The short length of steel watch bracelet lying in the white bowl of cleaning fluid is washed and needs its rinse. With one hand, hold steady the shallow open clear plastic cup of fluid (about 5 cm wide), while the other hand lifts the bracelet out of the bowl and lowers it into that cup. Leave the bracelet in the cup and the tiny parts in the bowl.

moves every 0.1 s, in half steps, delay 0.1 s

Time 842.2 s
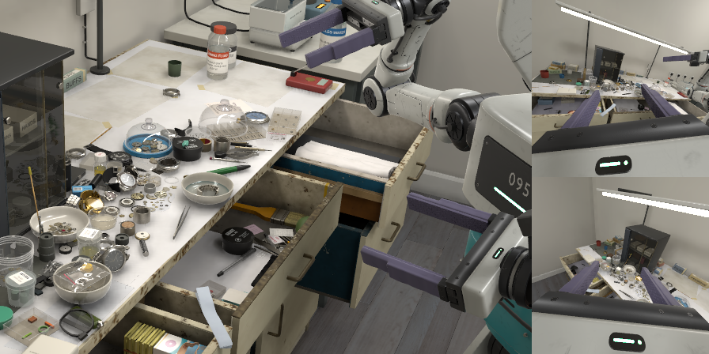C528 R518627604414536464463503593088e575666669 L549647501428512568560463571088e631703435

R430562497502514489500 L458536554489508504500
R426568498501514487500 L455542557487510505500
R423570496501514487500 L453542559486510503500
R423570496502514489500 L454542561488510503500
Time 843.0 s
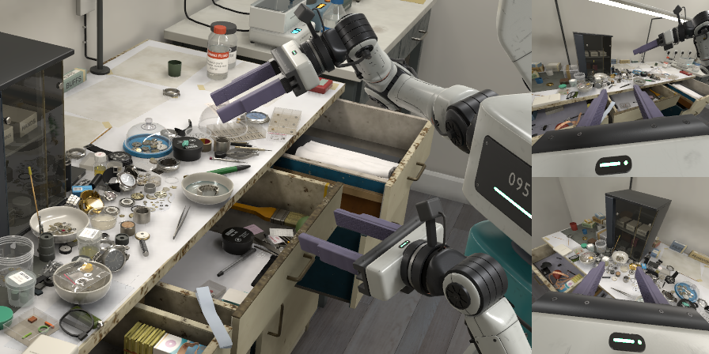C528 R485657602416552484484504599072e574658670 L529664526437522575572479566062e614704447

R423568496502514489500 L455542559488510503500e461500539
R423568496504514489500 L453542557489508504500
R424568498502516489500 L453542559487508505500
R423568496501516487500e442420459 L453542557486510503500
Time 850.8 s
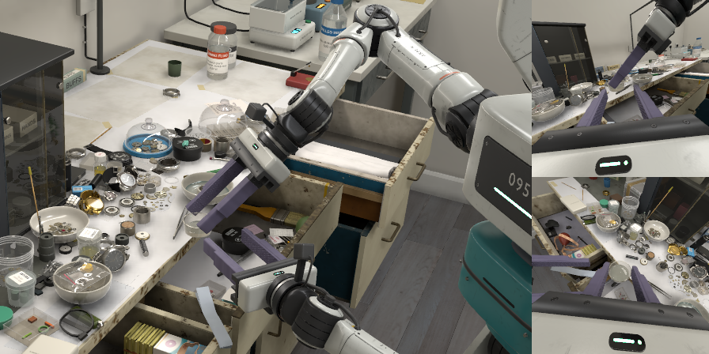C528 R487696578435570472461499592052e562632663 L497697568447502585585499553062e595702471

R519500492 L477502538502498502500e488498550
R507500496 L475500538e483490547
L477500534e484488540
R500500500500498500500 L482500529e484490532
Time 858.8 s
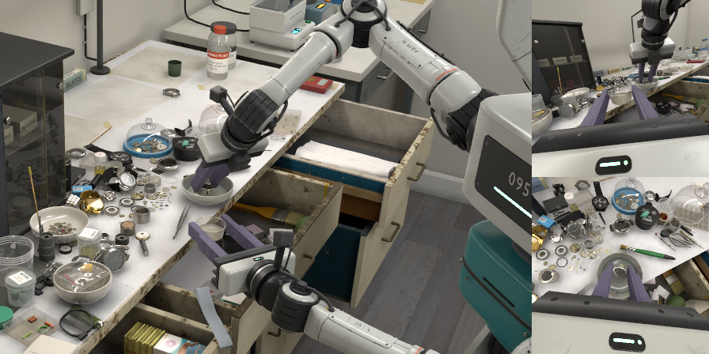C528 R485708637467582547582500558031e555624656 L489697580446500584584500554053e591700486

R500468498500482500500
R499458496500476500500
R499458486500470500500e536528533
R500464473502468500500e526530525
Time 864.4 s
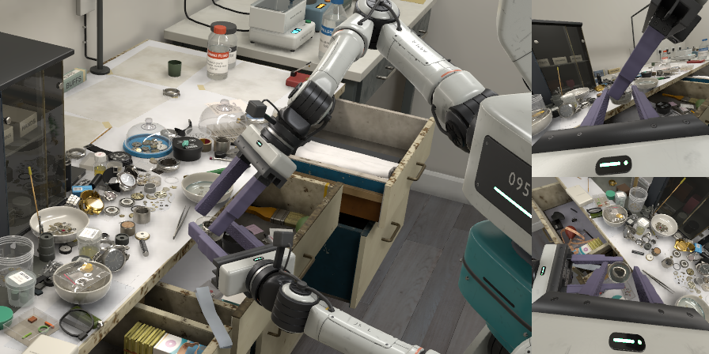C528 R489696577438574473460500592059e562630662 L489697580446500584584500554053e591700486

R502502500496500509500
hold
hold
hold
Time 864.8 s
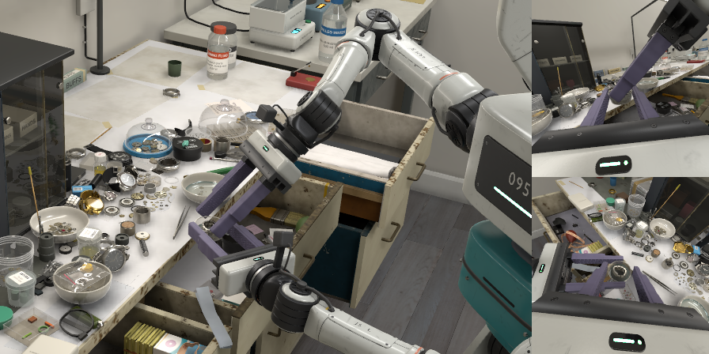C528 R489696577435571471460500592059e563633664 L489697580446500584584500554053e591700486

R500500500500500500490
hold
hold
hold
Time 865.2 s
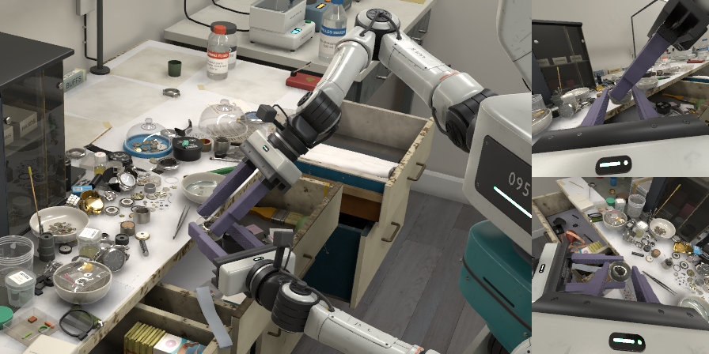C528 R489696577435571471460501592052e563634664 L489697580446500584584500554053e591700486

hold
hold
L500500500500500500510
L500500500500500500507
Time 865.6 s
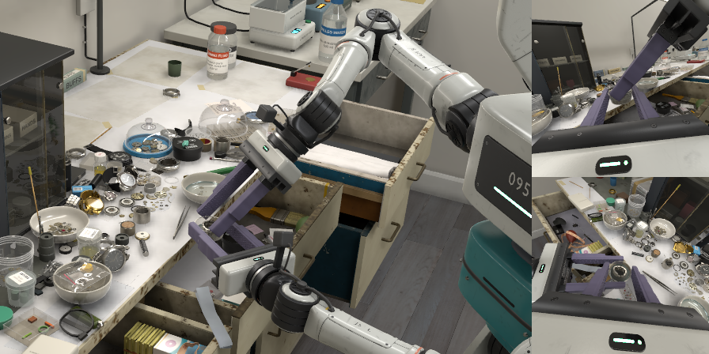C528 R489696577435571471460501592052e563634664 L489697580446500584584500554053e591700486

hold
hold
hold
hold
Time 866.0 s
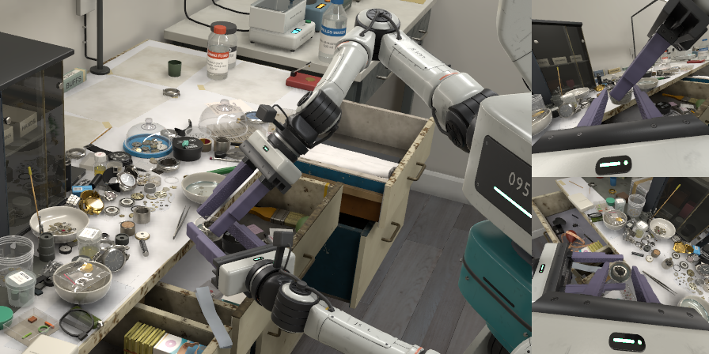C528 R489696577435571471460501592052e563634664 L489697580446500584584500554060e591700486

L503500495
L508500488
R498500502 L514500479
R494500510 L520502467
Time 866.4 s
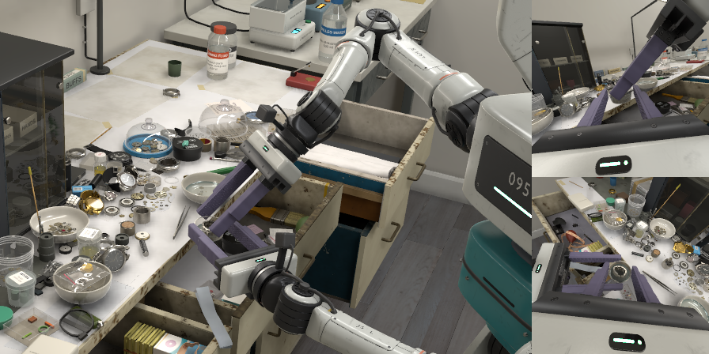C528 R489696578435571471460500592052e563634664 L491697577446500584584500554060e592701483

R485500517500502500500 L527500455498502498500
R473500526500504500500 L532496448495502497500
R455500530500510500500 L535492445490500494500
R440500533500516500500 L537486443485500489500
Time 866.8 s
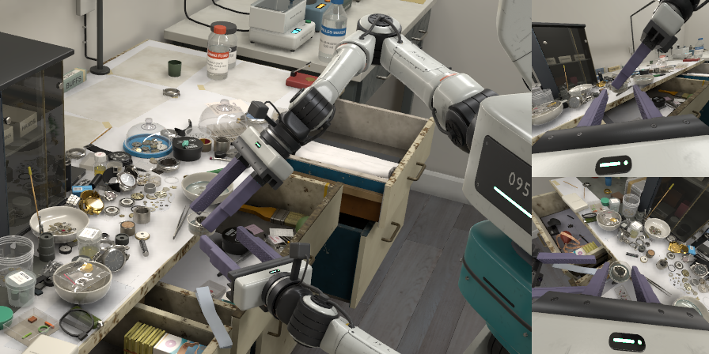C528 R483696583434571474463501593052e564635665 L498697567446505584584500554060e595700467

R428502534502520500500 L536482441481502488500e483416385
R419502534500522500500 L533482446479502486500e483406401
R415502535500524502500 L528484457481500486500e492426434
R416500537500524502500 L518488471487500488500e498456464
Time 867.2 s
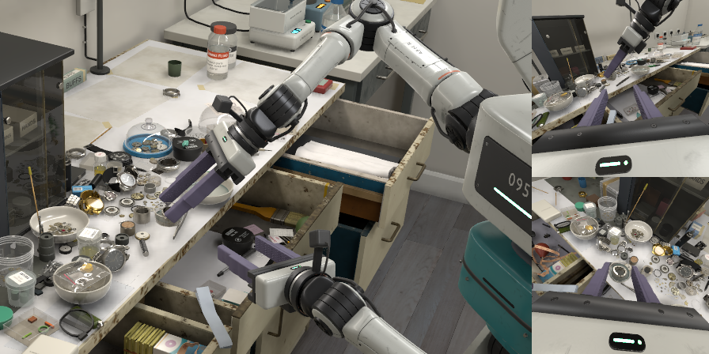C528 R466697590431571485479500598052e556625657 L505693555447522582584500554060e593683446

R418502536500524500500 L511494485492500493500
R419504534500524500500 L505498495
R425508531500524502500
R436518528500526502500
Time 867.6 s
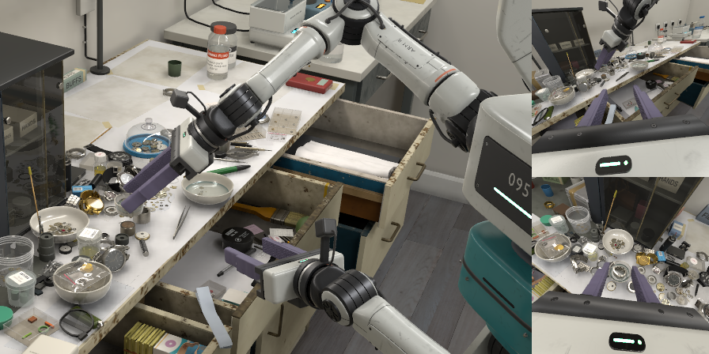C528 R448698597430571498497500600052e547620645 L506692553448526581584500554060e593680444

R452528523500524500500
R468536515500518500500
R483536508500510502500 L500500500
R493532504500504502500
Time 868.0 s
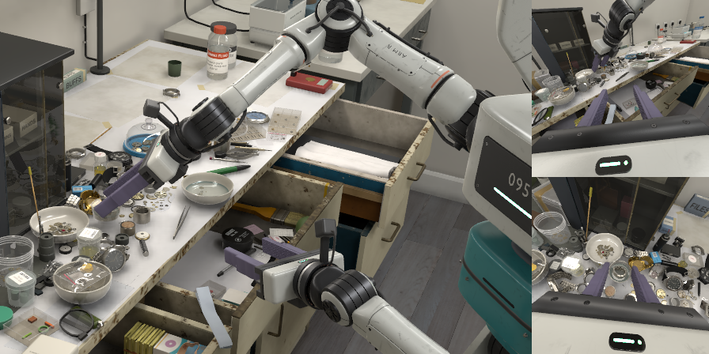C528 R440705601430571507511500599052e540622637 L506692553448526581584499554060e593680444

R498522502
R500512500
R502506500500500500508
hold
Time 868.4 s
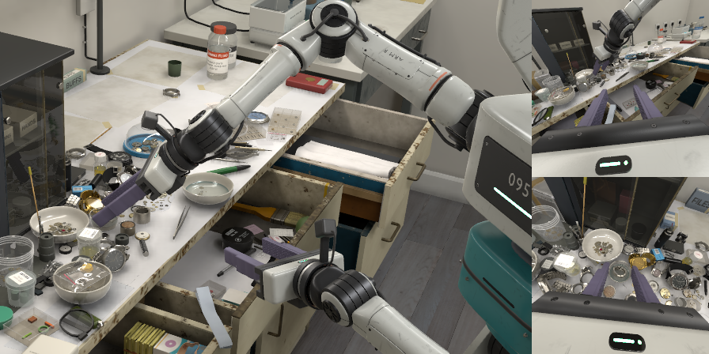C528 R440708601430571508511500599052e539624636 L506692553448526581584499554060e593680444

hold
hold
hold
hold
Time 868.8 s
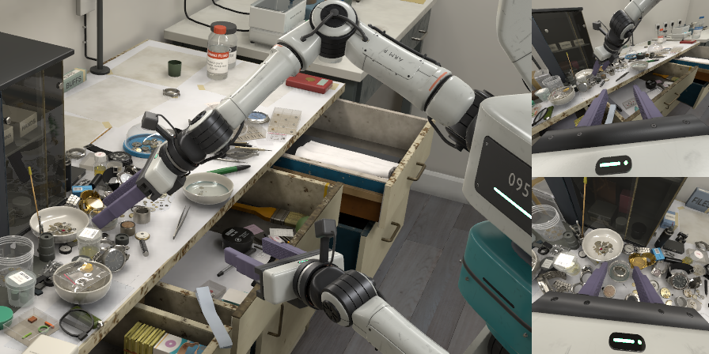C528 R440709601430571508511500599060e539624636 L506692553448526581584499554060e593680444

R502492500
R506484501
R518470498
R530460498
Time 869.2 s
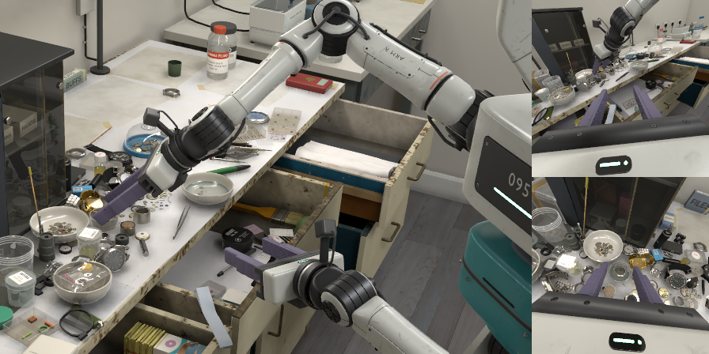C528 R442705601430571508511500599060e541622638 L506692553448526581584499554060e593680444

R542450495
R552446495
R554446494
R552448493
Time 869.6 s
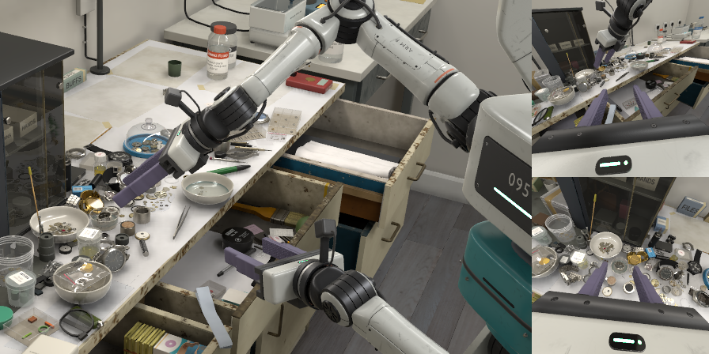C528 R453693599429571507511500599060e548618645 L506692553448526581584499554060e593680444

R540462495
R526476498
R512490499
R502496500
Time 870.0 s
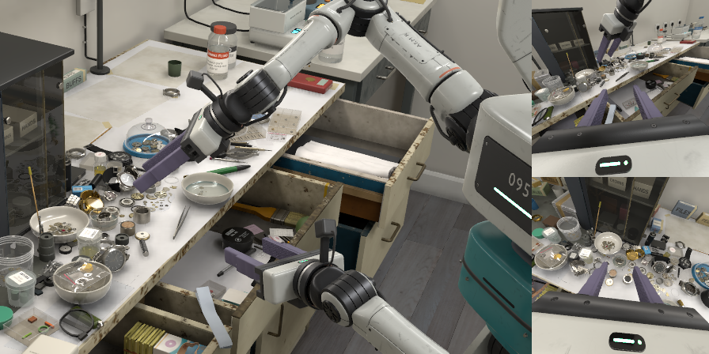C528 R459687599430571508511500599060e552616649 L506692553448526581584499554060e593680444

hold
hold
hold
hold
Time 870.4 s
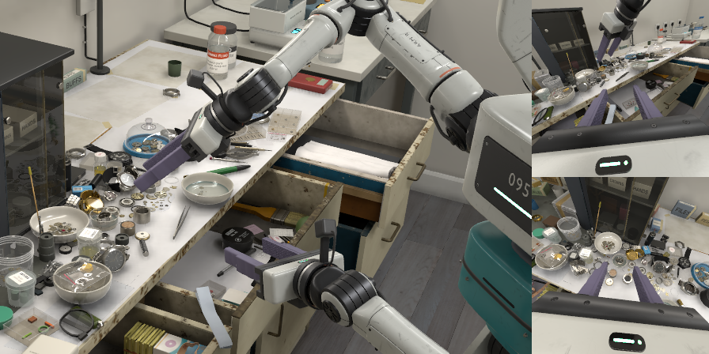C528 R459687599430571508511500599060e552616649 L506692553448526581584499554060e593680444

hold
hold
hold
hold
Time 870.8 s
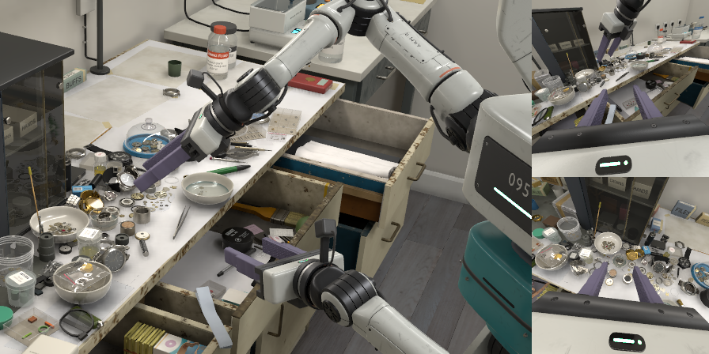C528 R459687599430571508511500599060e552616649 L506692553448526581584499554060e593680444

hold
hold
hold
hold
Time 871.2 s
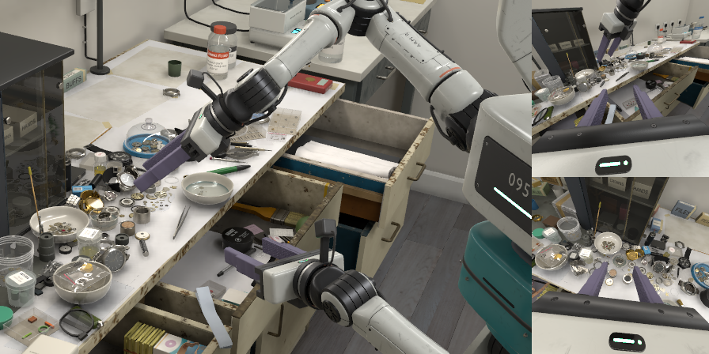C528 R459687599430571508511500599060e552616649 L506692553448526581584499554060e593680444

hold
hold
hold
hold
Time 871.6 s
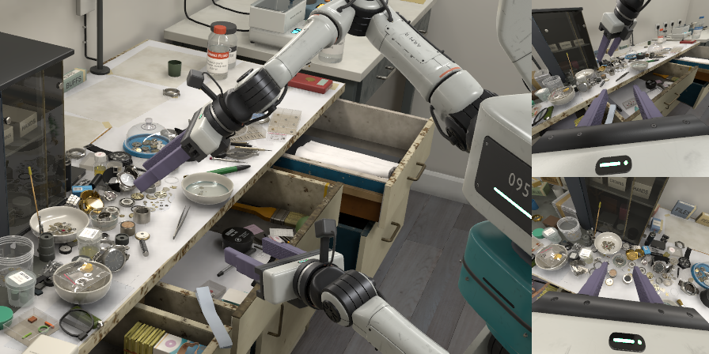C528 R459687599430571508511500599060e552616649 L506692553448526581584499554060e593680444

done
